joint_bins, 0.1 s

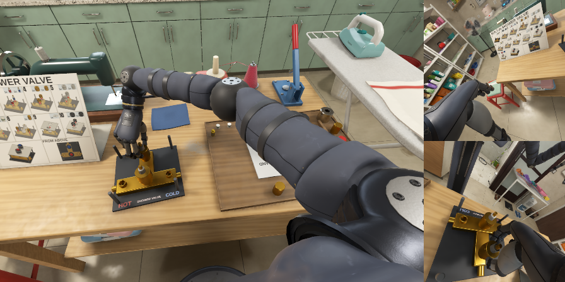R joints 78 8 -87 41 117 -92 -106, 574 -35 82, 0 0 -100, -73 68 0, 32, tips 14 23 124, 24 70 125, 6 69 125, -10 40 64, -22 39 58. L joints -36 62 85 133 85 -105 23, 291 467 313, 0 0 -100, -98 -18 0, 96, tips 15 12 123, 21 -106 124, 4 -106 125, -13 -107 122, -28 -104 102. Torso joints 647. Base. Head -30 50. Camera 117 -38 594, 56 -32 -77, -50 -87 0

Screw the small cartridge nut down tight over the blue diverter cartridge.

125 143 130 154 124 153 166 43 128 127 129 128 128 128 128 128 128 128 128 127 128 128 128 128 128 128 128 128 128 128 255 128 128 128 128 128 128 128 128 128 128 128 128 128 128 128 128 128 128 128 128 128
